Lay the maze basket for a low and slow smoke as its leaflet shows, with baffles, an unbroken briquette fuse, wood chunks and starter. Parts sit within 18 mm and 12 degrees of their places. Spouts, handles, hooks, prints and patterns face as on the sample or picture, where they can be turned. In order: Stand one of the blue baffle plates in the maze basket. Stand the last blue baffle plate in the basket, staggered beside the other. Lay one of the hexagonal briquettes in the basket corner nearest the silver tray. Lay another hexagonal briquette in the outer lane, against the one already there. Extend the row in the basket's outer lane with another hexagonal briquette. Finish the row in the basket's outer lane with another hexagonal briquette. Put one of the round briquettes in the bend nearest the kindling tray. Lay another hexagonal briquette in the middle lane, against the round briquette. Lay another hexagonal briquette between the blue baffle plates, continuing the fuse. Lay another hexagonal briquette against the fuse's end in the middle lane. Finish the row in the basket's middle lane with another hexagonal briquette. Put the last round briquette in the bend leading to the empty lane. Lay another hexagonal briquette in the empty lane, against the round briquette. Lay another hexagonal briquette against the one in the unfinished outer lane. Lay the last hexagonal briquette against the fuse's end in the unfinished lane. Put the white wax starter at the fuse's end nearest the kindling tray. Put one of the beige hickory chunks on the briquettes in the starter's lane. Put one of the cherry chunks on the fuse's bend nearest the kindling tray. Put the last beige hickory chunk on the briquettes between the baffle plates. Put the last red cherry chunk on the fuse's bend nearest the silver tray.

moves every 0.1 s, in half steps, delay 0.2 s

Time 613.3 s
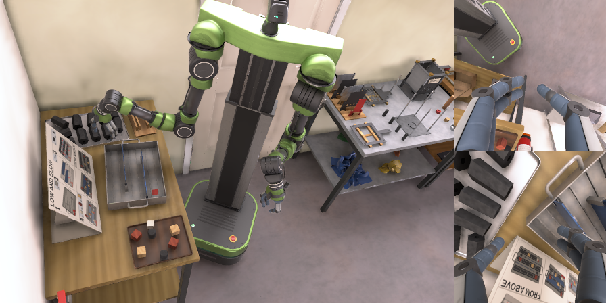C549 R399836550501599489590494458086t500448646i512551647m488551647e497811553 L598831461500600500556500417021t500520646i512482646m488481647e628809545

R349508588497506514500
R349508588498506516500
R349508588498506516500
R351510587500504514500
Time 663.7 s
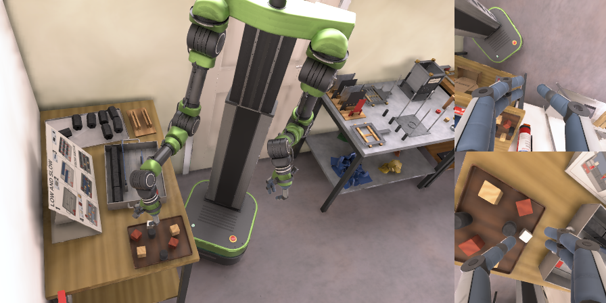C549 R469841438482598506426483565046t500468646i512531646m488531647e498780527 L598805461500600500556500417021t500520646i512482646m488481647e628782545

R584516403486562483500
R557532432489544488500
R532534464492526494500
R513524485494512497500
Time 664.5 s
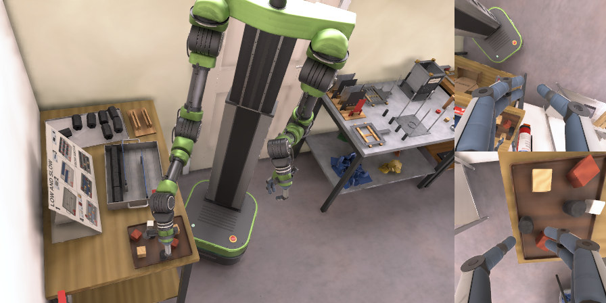C549 R490846414500600501467499594046t500468646i512531646m488531647e501776514 L598805461500600500556500417021t500520646i512482646m488481647e628782545

hold
hold
R500514497
R499528490500502500500
R499544487
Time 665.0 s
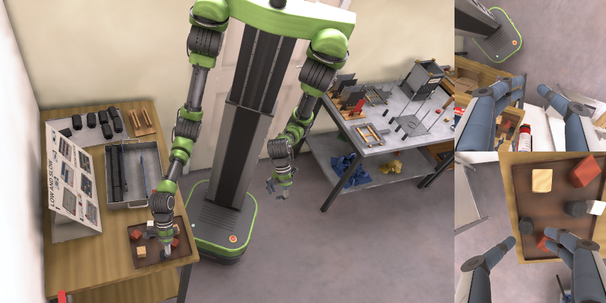C549 R489847414500600500467500595046t500468646i512531646m488531647e501776514 L598805461500600500556500417021t500520646i512482646m488481647e628782545

R498550486499502501500
R499550490499502501500
R500542494
R500528500
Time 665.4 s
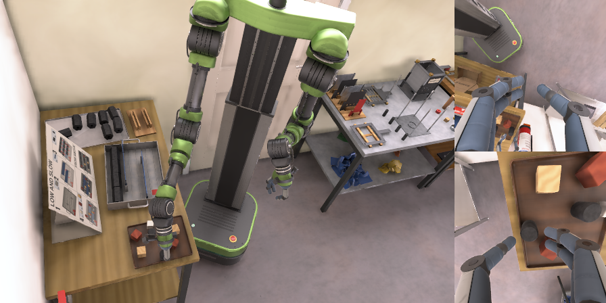C549 R489854412500600500468499595046t500468646i512531646m488531647e501774510 L598805461500600500556500417021t500520646i512482646m488481647e628782545

hold
hold
hold
hold
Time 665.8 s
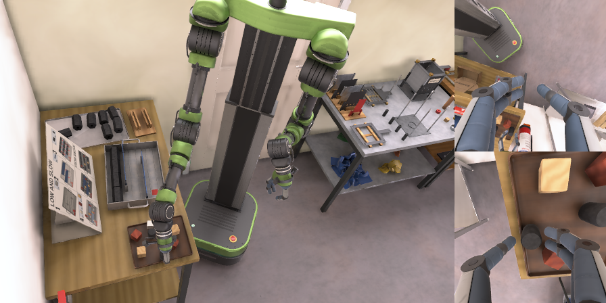C549 R489859411499600500469500595046t500468646i512531646m488531647e500772508 L598805461500600500556500417021t500520646i512482646m488481647e628782545

Rt500505500i500496500m500495500
hold
Rt500505500i500496500m500495500
Rt500505500i500496500m500495500
Rt500505500i500496500m500495500
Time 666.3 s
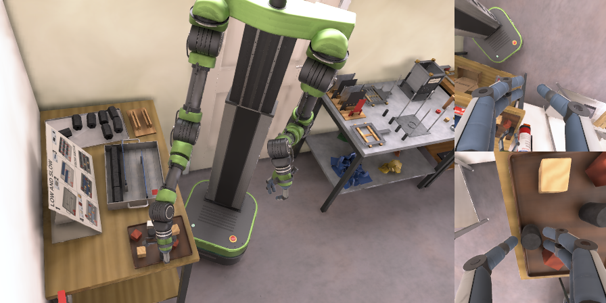C549 R489859411499600500469500595040t500471646i512528646m488528647e500772508 L598805461500600500556500417021t500520646i512482646m488481647e628782545

Rt500505500i500496500m500495500
Rt500505500i500496500m500495500
Rt500501500i500496500m500500501
Ri500496501m500501500
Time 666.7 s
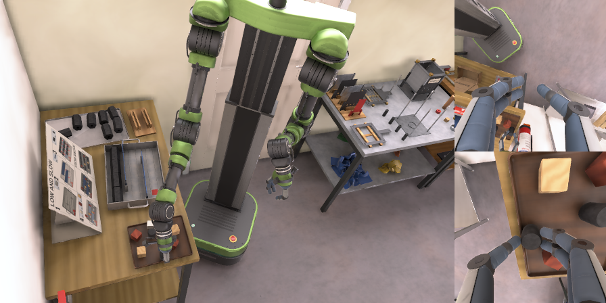C549 R489859411499600500469500595029t500477646i512523646m488523647e500772508 L598805461500600500556500417021t500520646i512482646m488481647e628782545

Rt500504499i500499500m500497499
Rt500509497i500497499m500493498
Rt500510497i500496498
R500486500i500495498m500493498
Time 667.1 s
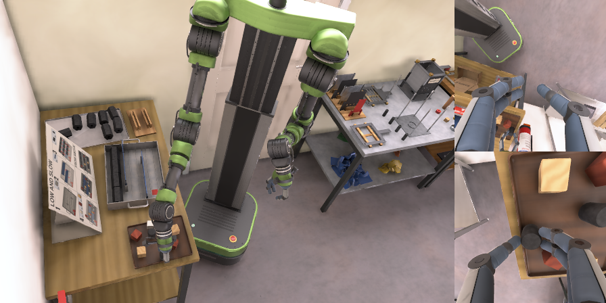C549 R489859411499600500469500595028t500477646i512522647m488523647e500772508 L598805461500600500556500417021t500520646i512482646m488481647e628782545

R500460500i500494498
R494436508500502500500m500492498
R484420526500508500500
R463424554500516500500
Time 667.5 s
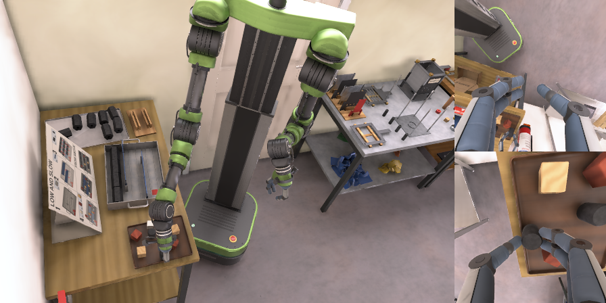C549 R489857411499600500469500595027t500479645i512522646m488523647e500773508 L598805461500600500556500417021t500520646i512482646m488481647e628782545

R441440583500526500500t500509497i500493498
R425458610500534500500t500510497i500492498m500491498
R414470624500540500500t500511496m500490497
R409472631500542500500
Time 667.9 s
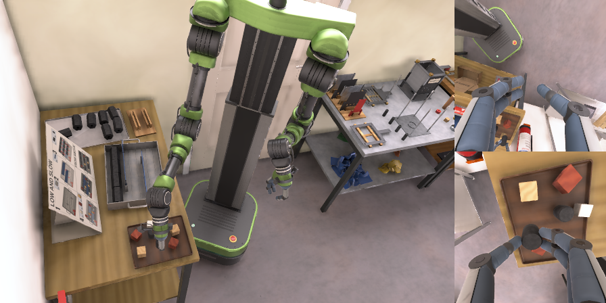C549 R483844420499600500478500598027t500479645i512522646m488523647e501778518 L598805461500600500556500417021t500520646i512482646m488481647e628782545

R408472632501542499500
R408474632503542500500t500510497
R408474632503542500500
R408474632501542501500
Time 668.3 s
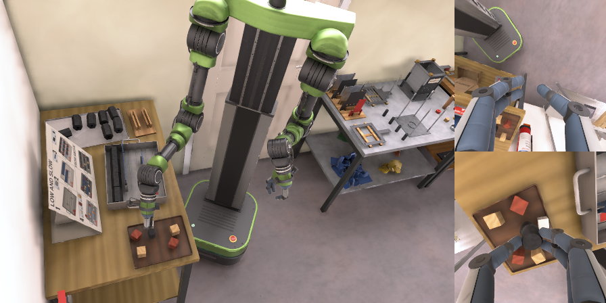C549 R468840441500600499501501600026t500479645i512522646m488523647e502783536 L598805461500600500556500417021t500520646i512482646m488481647e628782545

R408474632501542501500
R409476628501542501500
R415480622501540501500
R428502602501534501500
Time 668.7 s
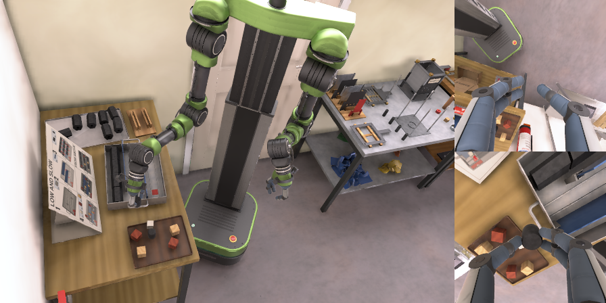C549 R452836462500600500525500597026t500479645i512522646m488523647e506785548 L598805461500600500556500417021t500520646i512482646m488481647e628782545

R449534574501524501500
R469560546501514501500
R487570524
R494558511
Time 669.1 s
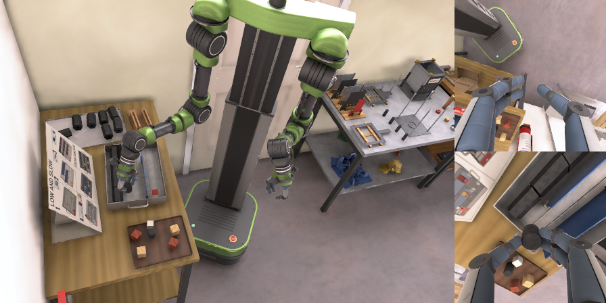C549 R441837477500600500542500591026t500479645i512522646m488523647e510785554 L598805461500600500556500417021t500520646i512482646m488481647e628782545

R498534504
hold
hold
hold
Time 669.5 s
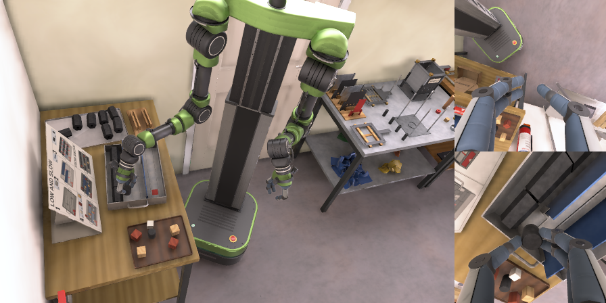C549 R440846479500600501543500590026t500479645i512522646m488523647e510785554 L598805461500600500556500417021t500520646i512482646m488481647e628782545

hold
R499512501i500491497
R497524500
R497534500
R500538500
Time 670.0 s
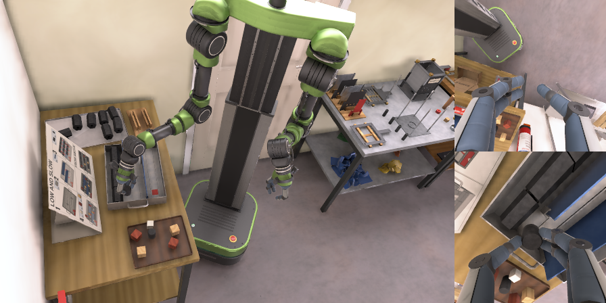C549 R440847479499600500543500590026t500479645i512522646m488523647e510785554 L598805461500600500556500417021t500520646i512482646m488481647e628782545

R500538500
R501536501
R501536501
R501534501
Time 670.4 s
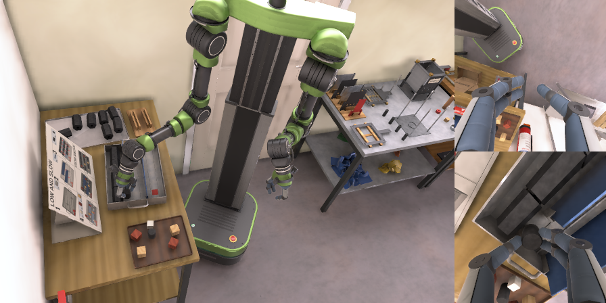C549 R439853479500600501543500590026t500479645i512522646m488523647e509785554 L598805461500600500556500417021t500520646i512482646m488481647e628782545

R500524503
hold
hold
hold
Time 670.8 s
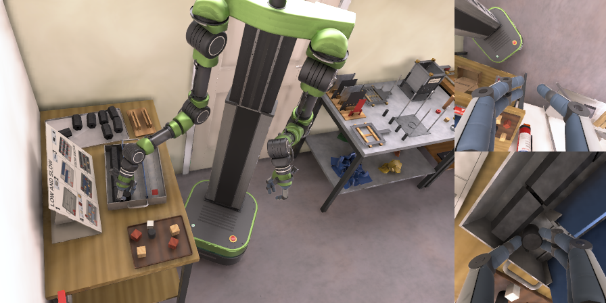C549 R439859479500600501543500590026t500479645i512522646m488523647e508785553 L598805461500600500556500417021t500520646i512482646m488481647e628782545

hold
hold
R501500501
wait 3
R501500501
hold
hold
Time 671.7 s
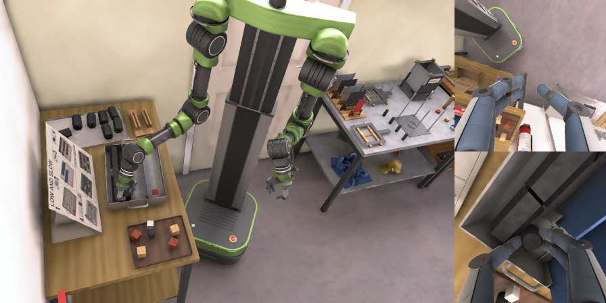C549 R439859479500600501543500590026t500479645i512522646m488522647e508785553 L598805461500600500556500417021t500520646i512482646m488481647e628782545

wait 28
Rt500507498i500493498m500493498
Rt500502499i500498499m500498499
Rt500499500i500501500m500501500
Rt500498500i500502500m500502500
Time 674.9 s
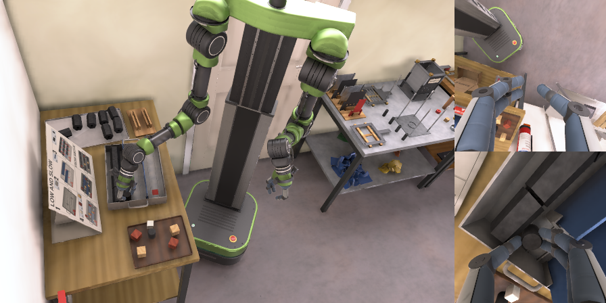C549 R439859479500600501543500590026t500479645i512522646m488522647e508785553 L598805461500600500556500417021t500520646i512482646m488481647e628782545

Rt500498500i500503500m500503500
hold
R501496501
R501478501t500498500i500500501
R501456501i500499500
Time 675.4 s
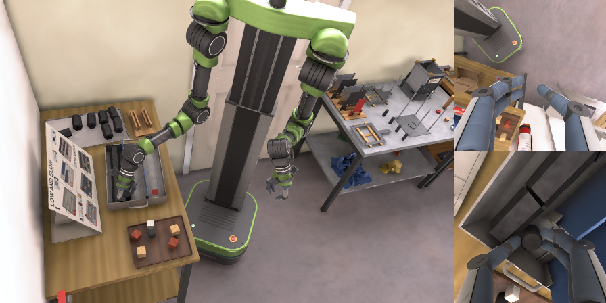C549 R439859479500600501543500590031t500477645i512524646m488525646e508785553 L598805461500600500556500417021t500520646i512482646m488481647e628782545

R501432501t500498500i500499500
R497416503i500501500
R486418511500490500500i500501500m500499500
R467430523500480500500
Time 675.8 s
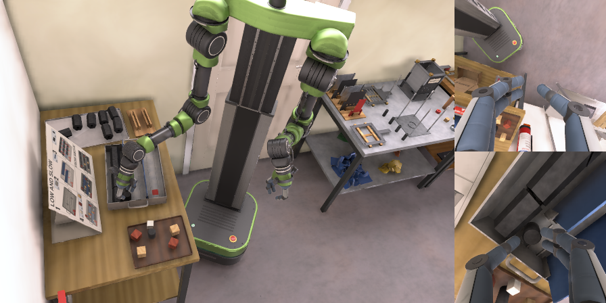C549 R439853479499600500543500590033t500475645i512524646m488526646e509785554 L598805461500600500556500417021t500520646i512482646m488481647e628782545

R435456542500460503500
R407482559501444504500
R384502572501432507500
R374510576501426507500
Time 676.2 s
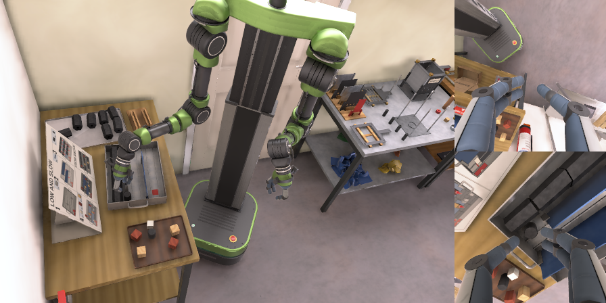C549 R435842482499600500534500594034t500474645i512525646m488525646e508785553 L598805461500600500556500417021t500520646i512482646m488481647e628782545

R372512578500426508500
R379510573498430507500
R402506563498440507500
R427504548497454506500
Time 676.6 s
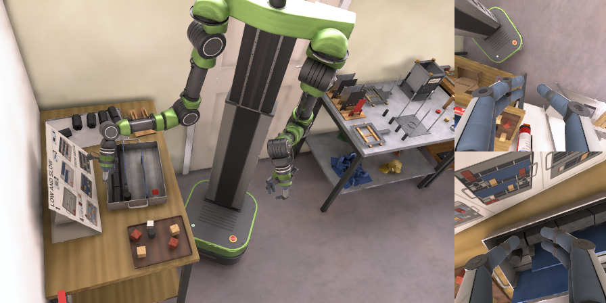C549 R415843493495600500496499600034t500474645i512525646m488525646e495784547 L598805461500600500556500417021t500520646i512482646m488481647e628782545

R457502530498472504500
hold
hold
hold
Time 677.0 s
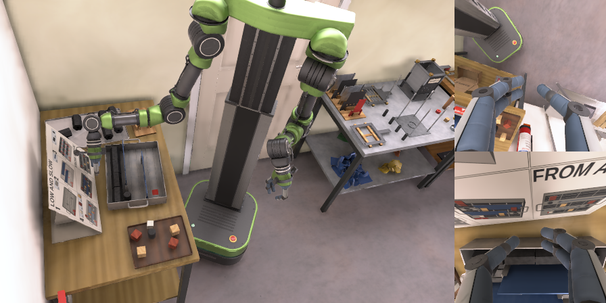C549 R402844501493600497469500595034t500474645i512525646m488525646e482781545 L598805461500600500556500417021t500520646i512482646m488481647e628782545

hold
hold
hold
B498499495
B491496481
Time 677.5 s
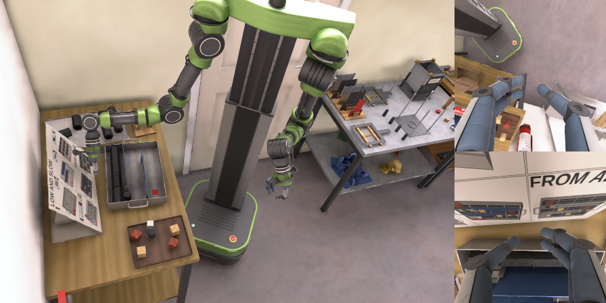C549 R400845502492600497466500594034t500474645i512525646m488525646e481780545 L598805461500600500556500417021t500520646i512482646m488481647e628782545

B482493464
B477492453
B477492453
B482493464
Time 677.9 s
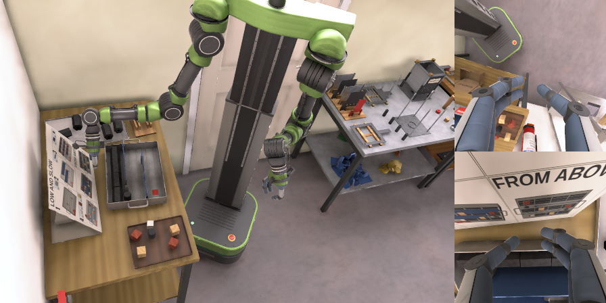C549 R397845515492600498471499596034t500474645i512525646m488525646e480780554 L593805462500600500551500414021t500520646i512482646m488481647e627782546

B491496481
B497496487
B496490476
B491482460
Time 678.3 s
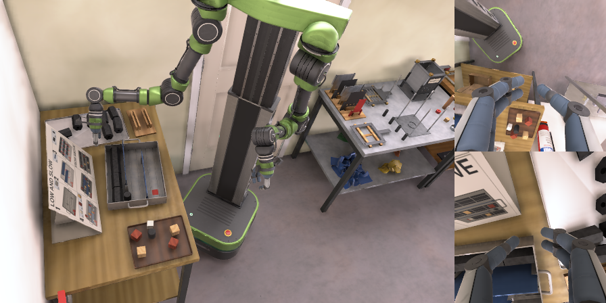C549 R393844545492600497482501598034t500474645i512525646m488525646e479780572 L581804472500600499542499409021t500520646i512482646m488481647e625782548

B488479451
B488480454
B491485467
B496493486
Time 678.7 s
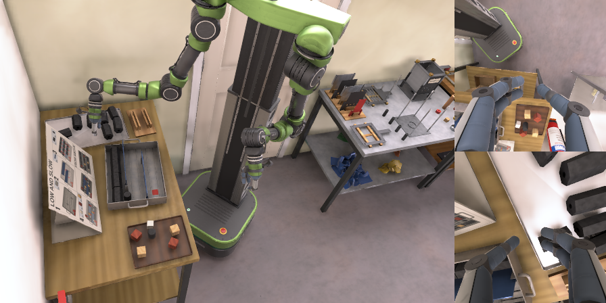C549 R387844565492600500492499600034t500474645i512525646m488525646e476780587 L567805473500600501532501405021t500520646i512482646m488481647e618782547

hold
hold
hold
hold
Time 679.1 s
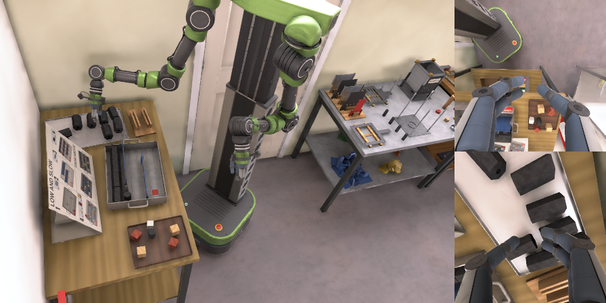C549 R384845584492600499498501600034t500474645i512525646m488525646e475780597 L558804481500600499526499403021t500520646i512482646m488481647e614782549

hold
R497500511
hold
L503500497
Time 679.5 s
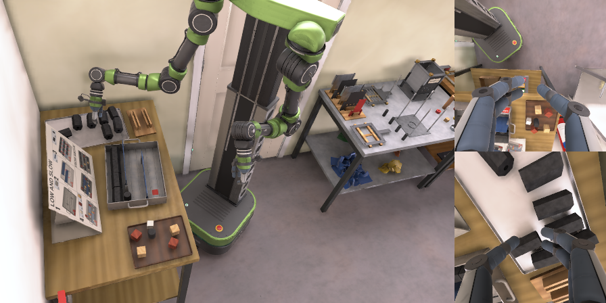C549 R385844581492600500498500600034t500474645i512525646m488525646e475780596 L559805478500600500526500404021t500520646i512482646m488481647e614782548

hold
hold
hold
hold
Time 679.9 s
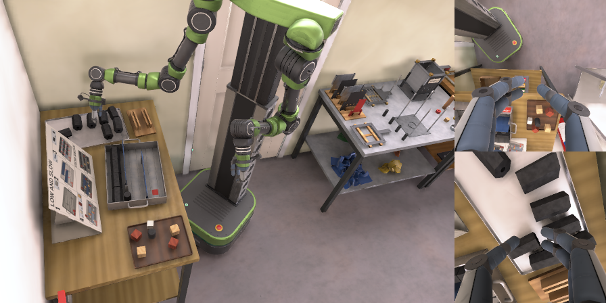C549 R384844582492600500498500600034t500474645i512525646m488525646e475780596 L558805479500600500526500403021t500520646i512482646m488481647e614782548

R500498506500498500500t500498500i500501500m500502500
R488494520499490501500t500490500i500510500m500510500
R474488536500478503500t500482500i500518500m500518500
R458486557500466503500t500476500i500525500m500524500
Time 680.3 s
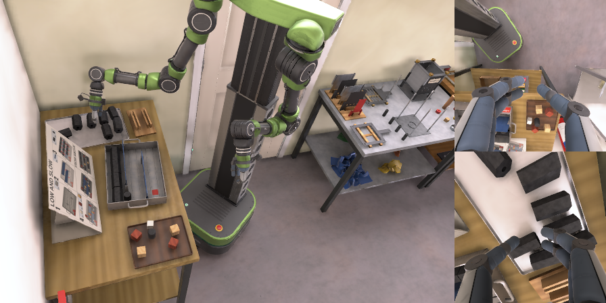C549 R384844581492600500498500600035t500474645i512525646m488525646e475780596 L558805479500600500526500404021t500520646i512482646m488481647e614782548

R450492567500460503500t500479500i500521500m500521500
R459506558500466503500t500487500
R474520539499476501500
R490520521
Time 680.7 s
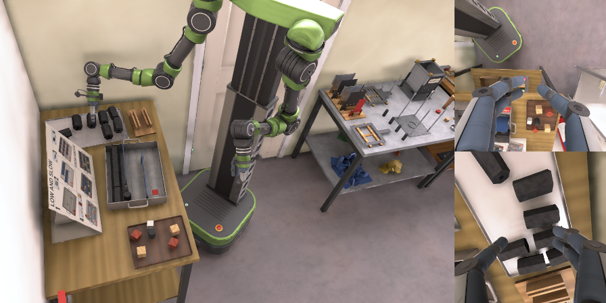C549 R378843589491600498483500598080t500451646i512548647m488547647e466777599 L558805478500600500526500404021t500520646i512482646m488481647e614782548

R497512508
hold
hold
hold
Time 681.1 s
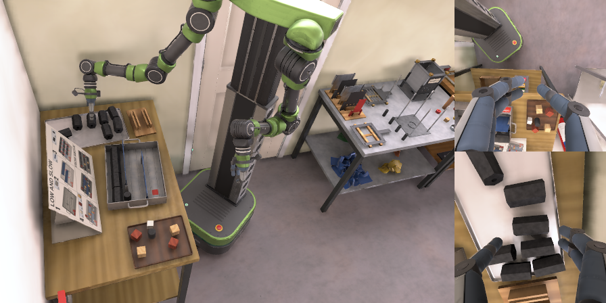C549 R374846594490599497472501596091t500445646i512553647m488553647e459773601 L558804479500600500526500404021t500520646i512482646m488481647e614782548

hold
R499516501
R496534501
R494550500501502501500
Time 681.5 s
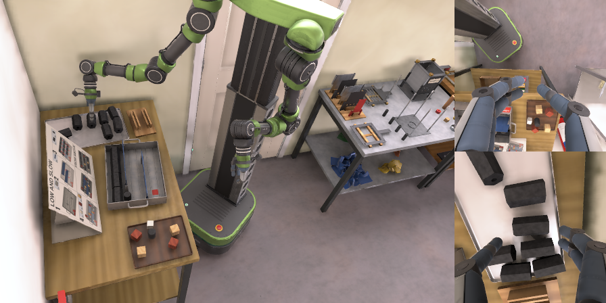C549 R374846594490599497472500596091t500445646i512553647m488553647e459773601 L558805478500600500526500404021t500520646i512482646m488481647e614782548

R494556500
R497556500
R500546500
R503530500
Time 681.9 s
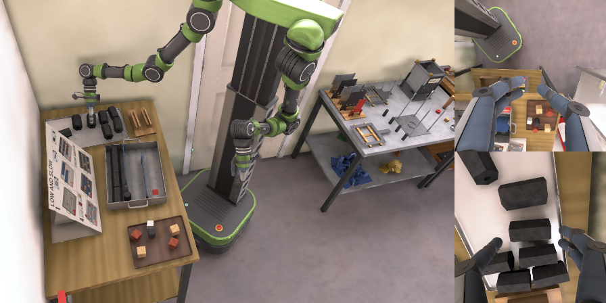C549 R373854594490599497473500596091t500445646i512553647m488553647e455771602 L558805479500600500526500404021t500520646i512482646m488481647e614782548

hold
hold
hold
hold
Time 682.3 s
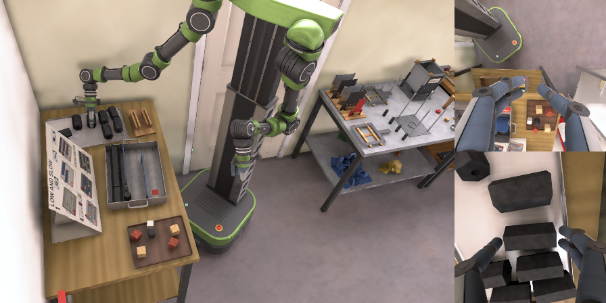C549 R373860594490599498473500596091t500445646i512553647m488553647e452769602 L558805479500600500526500404021t500520646i512482646m488481647e614782548

hold
hold
hold
R503496500
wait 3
Rt500504500i500496500m500496500
Rt500505500i500495500m500495500
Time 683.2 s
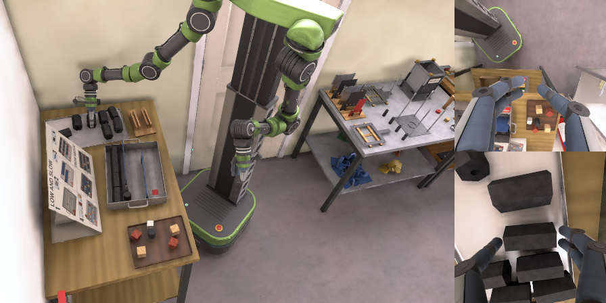C549 R373860594490599498473500596091t500445646i512553647m488553647e452769602 L558805479500600500526500404021t500520646i512482646m488481647e614782548

Ri500495500
Rt500505500i500495500m500495500
Rt500505500i500495500m500495500
Rt500505500i500495500m500495500
Rt500505500i500495500m500495500
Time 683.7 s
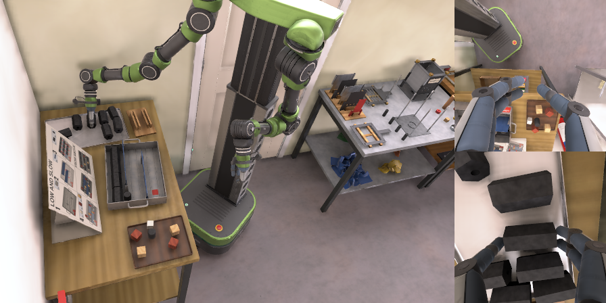C549 R373860594490599498473500596081t500450646i512548646m488549647e452769602 L558805479500600500526500404021t500520646i512482646m488481647e614782548

Rt500504500i500497500m500497500
Rt500512499i500491500m500492500
Rt500520498i500485499m500486499
R501492501t500521498i500484499m500484499
R501470501t500522497i500482498m500482498
R504444499
R516418482
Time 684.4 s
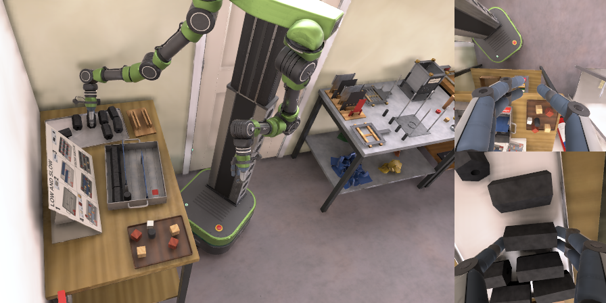C549 R373860594490599498473500596073t500455645i512545647m488545647e452769602 L558805479500600500526500404021t500520646i512482646m488481647e614782548

R534404460
R556408428
R575420401
R588434383
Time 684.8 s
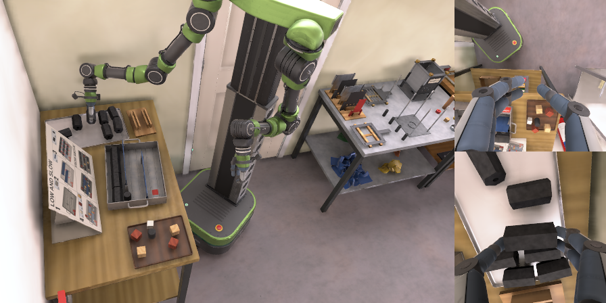C549 R375847590490599498473500596073t500455645i512545646m488545647e459773600 L558804479500600500526500404021t500520646i512482646m488481647e614782548

R594444375
R598456371
R599466369
R601478368499502501500
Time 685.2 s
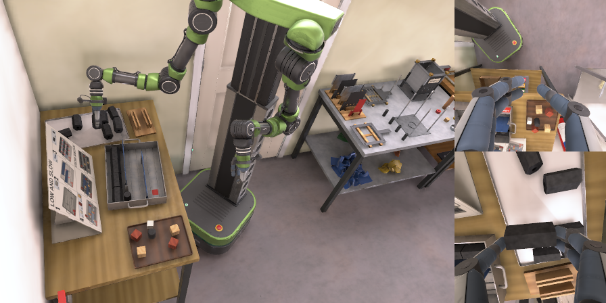C549 R389837571489599498473499596073t500455645i512545646m488545647e475780594 L558805478500600500526500404021t500520646i512482646m488481647e614782548

R599488367
R601494365
R599496367
R599498367499500499500
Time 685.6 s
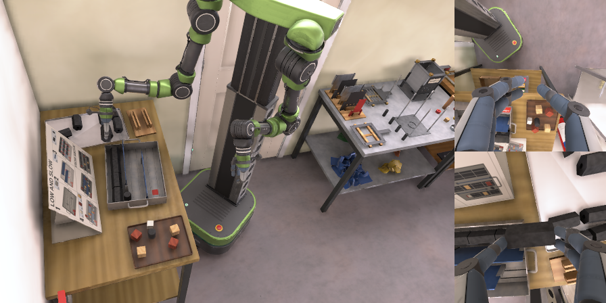C549 R405834549489599498474499597073t500455645i512545646m488545647e488784591 L558805478500600500526500404021t500520646i512482646m488481647e614782548

R599498367
R599498367
R599498367497502500500
R599498367
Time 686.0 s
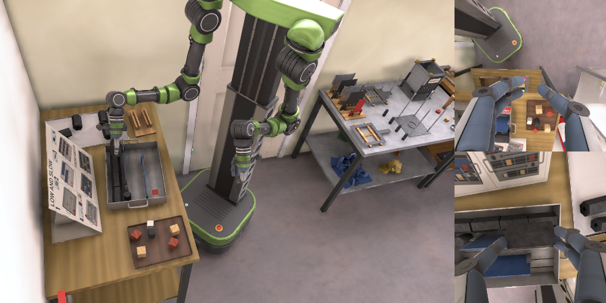C549 R421833527489599499474499597073t500455645i512545646m488545647e496785590 L558805478500600500526500404021t500520646i512482646m488481647e614782548

R599498367
R597500369
R591506378
R572530404
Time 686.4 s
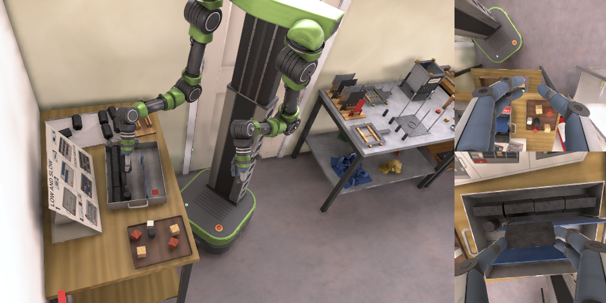C549 R437834505489599498475499597073t500455645i512545646m488545647e497785587 L559805478500600500526500404021t500520646i512482646m488481647e614782548

R551556435
R528572465
R513570488
R503548497
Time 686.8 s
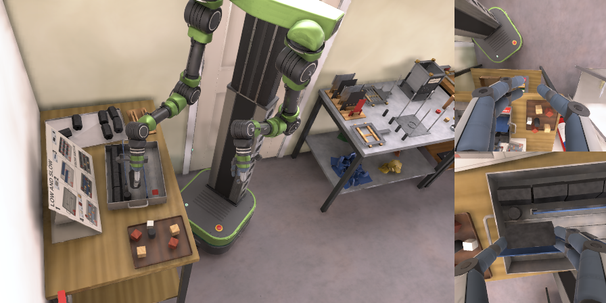C549 R447838491489599498475499597073t500455645i512545646m488545647e496784582 L559805478500600500526500404021t500520646i512482646m488481647e614782548

R501524501
hold
hold
hold
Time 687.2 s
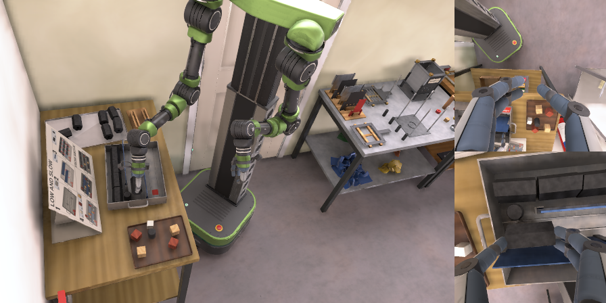C549 R449847489489599498475500597073t500455645i512545646m488545647e496784581 L559805478500600500526500404021t500520646i512482646m488481647e614782548

hold
hold
R500498503
hold
R500498503
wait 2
R501512501500502503500
R503526500500502506500
R504538499
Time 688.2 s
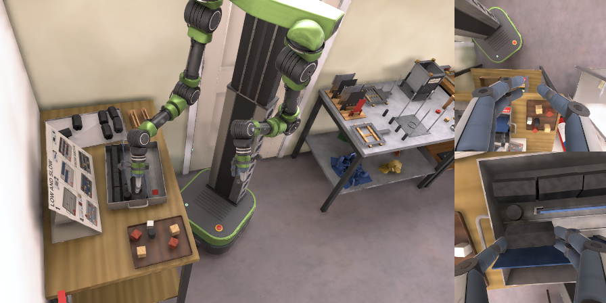C549 R449847489489599497475500597073t500455645i512545646m488545647e496784581 L559805478500600500526500404021t500520646i512482646m488481647e614782548

R504544499
R503544500
R501540501
R500526503
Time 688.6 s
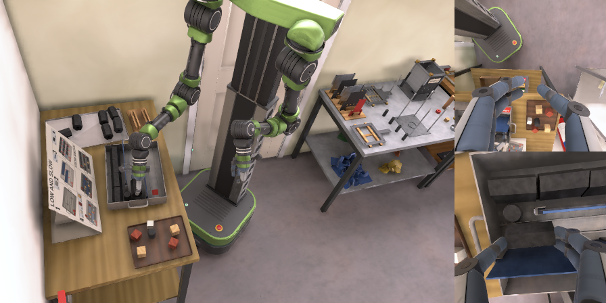C549 R449853489487599498476499597073t500455645i512545646m488545647e496784580 L559805478500600500526500404021t500520646i512482646m488481647e614782548

hold
hold
hold
hold
